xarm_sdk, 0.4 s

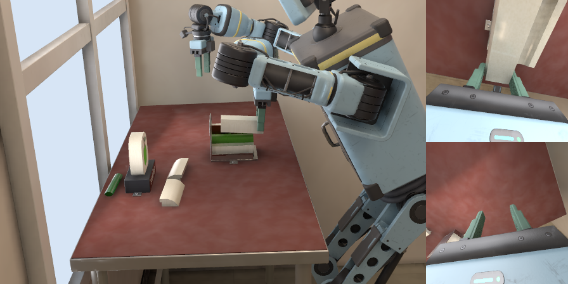R 478 -444 1066, 1 1 -100, -41 -91 -1, 56. L 301 -29 988, 8 1 -100, -1 -100 -1, 50. Base. Camera 419 1662 1556, 2 -94 -34, -100 0 -5
right.set_servo_cartesian([478.3, -444.3, 1065.5, -179.3, -0.1, -24.0])
right.set_gripper_position(434)
left.set_servo_cartesian([301.2, -29.1, 987.6, -179.4, -4.4, -0.6])
left.set_gripper_position(383)
base.move(0.0, 0.0, 0.0)

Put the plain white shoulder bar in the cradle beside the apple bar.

right.set_servo_cartesian([478.2, -443.8, 1065.6, -179.3, -0.1, -24.0])
left.set_servo_cartesian([303.7, -29.0, 987.6, -179.4, -3.6, -0.7])
left.set_gripper_position(305)
base.move(0.0, 0.1, 0.0)
